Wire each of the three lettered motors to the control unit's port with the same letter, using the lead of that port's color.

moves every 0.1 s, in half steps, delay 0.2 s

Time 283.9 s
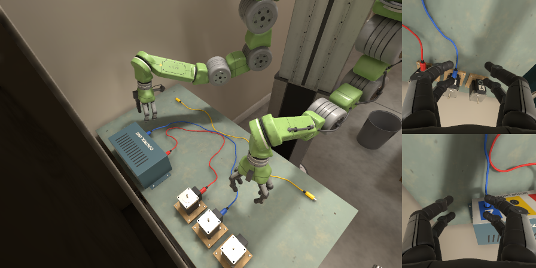C550 R421674429478597489550501413057t519464646i518537646m482536646r482463647e508636447 L526667325489598484585500447057t518536646i518463646m482463646r482537646e593636373

R503490542493532520500 L565478518488462502500
R511494544494534516500 L567484518492460500500
R517498546494536514500 L564490516494460500500
R527500549494536512500 L562498516498460500500
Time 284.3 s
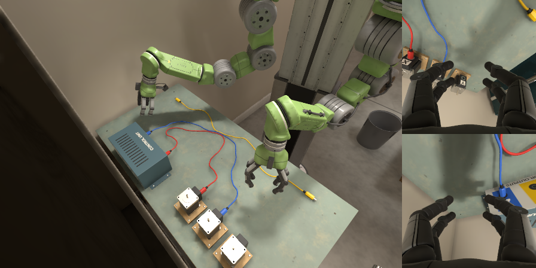C550 R419671437461591490529501404057t519464646i518537646m482536646r482464647e515641450 L538661328491595471596501471057t518536646i518463646m482463646r482537646e603638381

R539504551494536510500 L562504516500460500500
R553508553492538506500 L564508516504460498500
R564510554490538502500 L564512516506460498500
R574514556490536498500 L562520516508460500500
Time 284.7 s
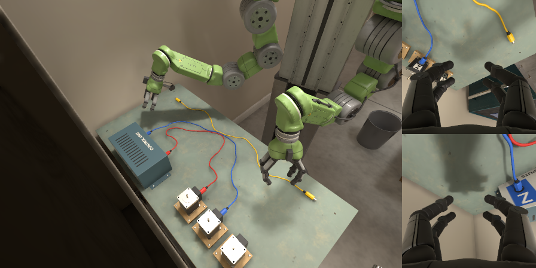C550 R425672449451587498500498400057t519464646i518537646m482536646r482464647e529647452 L553660332500595468600501502057t518536646i518463646m482463646r482537646e612638386

R584518556488536496500e538508501 L560524514508460502500e539488521
R588520556488536494500 L558530514510462502500
R586524554486536496500 L556536514510462502500
R581528550486536496500 L554544513510462504500
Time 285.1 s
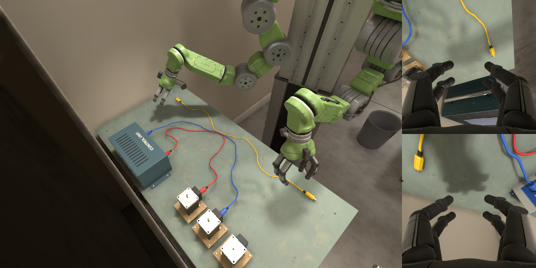C550 R438674459451587503477491403057t519464646i518537646m482536646r482464647e539650452 L564663335507596473596501527057t518536646i518463646m482463646r482537646e618637389

R571530546488536496500 L552552511508462504500e529522523
R557532540490536498500e554488483 L544566509506462504500e525534521
R543536533492534498500e530482489 L536576507504464502500e518542517
R523530521494526500500 L522566501502474502500
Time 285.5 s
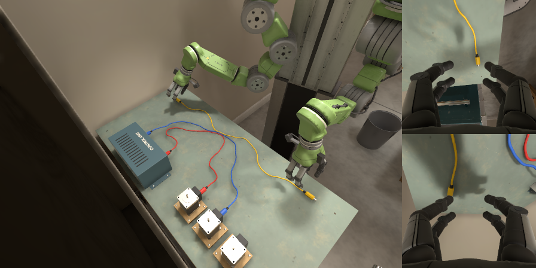C550 R454680470454589506453482414057t519464646i518537646m482536646r482464647e553651450 L576672338510598482585501552057t518536646i518463646m482463646r482537646e624640394

R508526512498518500500 L510552500502484502500
R500514504500510500500 L502526500
L502510500500498500500
hold
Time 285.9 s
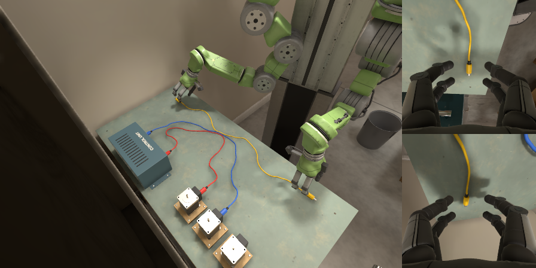C550 R460686475456589511437478425057t519464646i518537646m482536646r482464647e559650448 L581686338512598487574501568057t518536646i518463646m482463646r482537646e627648397

hold
R498502502498502492500t500503500i500498500m500497500r500503500 L502504500502500502500t500497500i500503500m500503500r500498500
R494508502494502484500t500505500i500495500m500495500r500505500 L502510498506500506500t500495500i500505500m500505500r500495500
R488512504491504476500r500505500 L504516496510500508500
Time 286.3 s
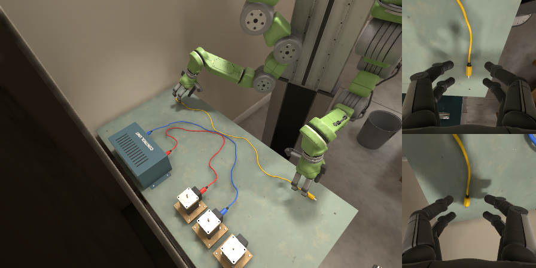C550 R460687475457590512436479426057t519464646i518537646m482536646r482464647e558650448 L581687338512598487573501568057t518536646i518464646m482463646r482537646e627649397

R486518504491506468500t500505500i500495500m500495500r500505500 L504522496512502510500t500495500i500505500m500505500r500496500
R484520504491506464500t500505500i500496500m500495500r500505500 L504528496512502510500t500495500i500505500m500505500r500496500
R484522504489504466500t500505500i500496500m500495500r500505500 L506532496510500512500t500495500m500505500r500496500
R486526504489502468500t500505500i500496500m500495500r500505500 L504532496508500510500t500495500i500505500m500505500r500496500
